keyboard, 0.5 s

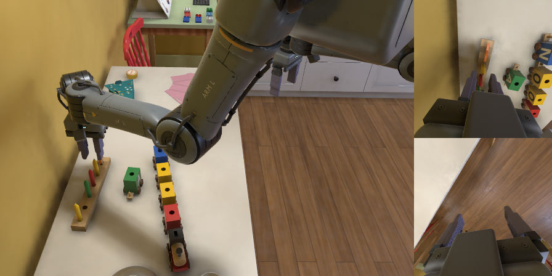R 257 635 1042, 0 100 0, 64 0 77, 94. L -291 698 774, 0 100 0, 100 0 -6, 30. Base. Camera 800, 2 64 77, 100 -2 0

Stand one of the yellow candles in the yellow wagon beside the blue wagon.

L> d1 f38 w1 x19
